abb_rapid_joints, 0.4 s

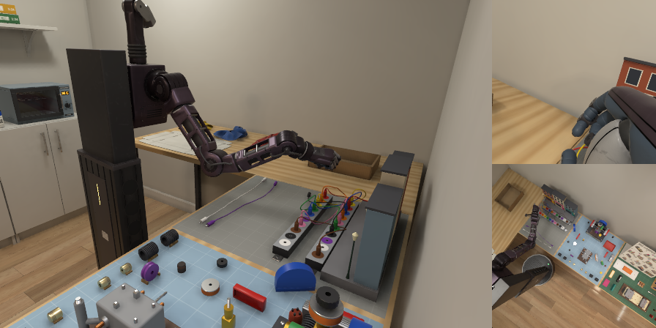R joints 4 33 67 87 36 -58 9, 341 -670 128, 62 -8 -78, 32 -88 35, 8, tips 14 25 90, 15 54 92, 5 37 62, -8 34 55, -18 33 50. Torso joints 663. Base. Camera -612 -1045 490, 74 58 -35, 63 -78 3
MoveAbsJ [3.8,32.6,66.9,87.1,36.4,-58.2,9.0], vmax, fine, tool0;
g_MoveTo 8.0;
Set_thumb [14.4,24.8,90.0];
Set_index [14.9,54.1,91.6];
Set_middle [4.8,36.7,62.0];
Set_ring [-8.1,33.5,55.0];
Set_little [-18.2,32.7,50.0];
Set_torso [662.9];
Set_base [0.0,0.0,0.0];

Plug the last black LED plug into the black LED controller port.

MoveAbsJ [-10.2,32.2,62.9,85.8,42.8,-60.6,21.4], vmax, fine, tool0;
g_MoveTo 8.4;
Set_thumb [14.4,24.9,90.0];
Set_index [15.0,53.4,91.1];
Set_middle [5.3,36.8,61.6];
Set_ring [-8.2,33.8,54.8];
Set_little [-18.0,32.7,49.5];
Set_base [-0.1,0.0,0.0];
